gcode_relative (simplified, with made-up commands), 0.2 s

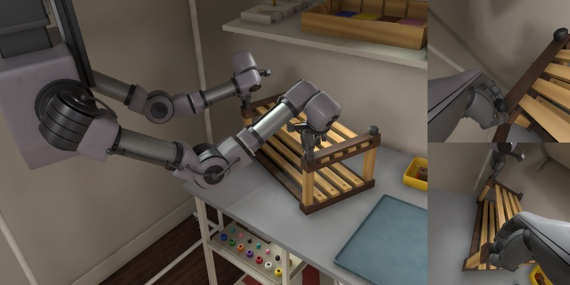R 649 -205 231, 0 0 -100, 44 90 0, 25, tips 15 26 125, 22 66 126, 5 66 126, -11 40 66, -27 38 59. L 657 192 230, 1 0 -100, -31 -95 0, 25, tips 14 -26 125, 22 -65 125, 5 -65 126, -11 -40 66, -27 -37 60. Base. Camera 48 -1013 924, 30 79 -54, 90 -41 -11

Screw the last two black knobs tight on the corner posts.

T1 G91 G1 X0.1 Y-0.8 Z0.0 A0.2 B0.1 C1.1 S9.8
T1 M100 (thumb) 0.1 4.7 -1.7
T1 M100 (index) -0.3 -1.4 -0.6
T1 M100 (middle) 0.0 0.1 -1.6
T2 G91 G1 X-0.1 Y-0.2 Z0.4 A0.2 B0.0 C0.7 S9.9
T2 M100 (thumb) 0.4 -5.7 -1.7
T2 M100 (index) -0.3 0.5 -0.7
T2 M100 (middle) 0.0 -0.2 -1.4
T2 M100 (ring) 0.1 0.3 -1.4
T2 M100 (little) 0.3 -0.1 -1.1
